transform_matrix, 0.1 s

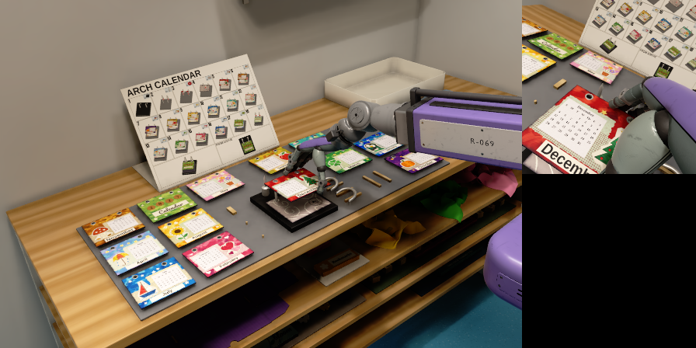R 649 148 92, 1 38 -93, 100 7 4, 93, tips 16 -11 121, 22 101 120, 4 108 122, -13 107 119, -28 99 100. Base. Camera -196 902 785, 69 -51 -51, -62 -78 -6
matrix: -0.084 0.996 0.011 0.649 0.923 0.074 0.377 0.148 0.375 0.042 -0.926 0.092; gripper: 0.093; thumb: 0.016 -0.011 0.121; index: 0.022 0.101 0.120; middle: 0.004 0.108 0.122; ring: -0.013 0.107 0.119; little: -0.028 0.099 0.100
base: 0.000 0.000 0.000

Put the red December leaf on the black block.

matrix: -0.084 0.996 0.012 0.648 0.923 0.073 0.377 0.148 0.375 0.043 -0.926 0.082; gripper: 0.086; thumb: 0.014 -0.007 0.122; index: 0.021 0.100 0.120; middle: 0.004 0.103 0.123; ring: -0.012 0.102 0.120
